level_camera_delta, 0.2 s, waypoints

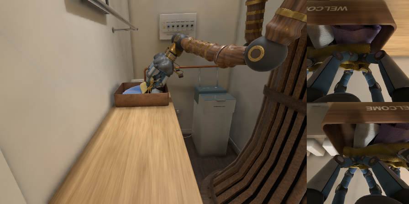R -20 222 1003, -60 80 1, -58 -42 -70, 13, tips 0 -13 179, 10 -2 179, 0 20 179, -19 3 180. L -23 233 866, -60 80 1, 56 43 -71, 15, tips 0 17 177, 15 3 176, 0 -17 177, -17 -1 176. Base. Camera 1202, -1 36 93, 100 3 0

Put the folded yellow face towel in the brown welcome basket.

R516514501500500491487t500513493i480502487m500481490r522497488 L515515500500500490485t500492496i490498494m500513493r512501494 B500500500
